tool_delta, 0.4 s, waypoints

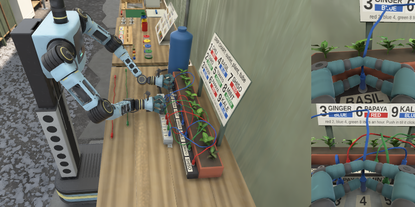R 96 844 1031, 100 0 8, 8 -2 -100, 0, tips 19 -5 108, 19 6 108, -19 11 108, -19 -11 108. L 161 841 1256, 100 -1 -6, -6 1 -100, 0, tips 19 6 109, 19 -6 108, -19 -11 108, -19 10 108. Base. Camera 926, 2 63 77, 100 -3 0

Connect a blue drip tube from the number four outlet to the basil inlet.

R490500500500500500500t500509492i500484485m500484487r500516486 L488500500500500500500t500489491i500515486m500516487r500485487 B500500500
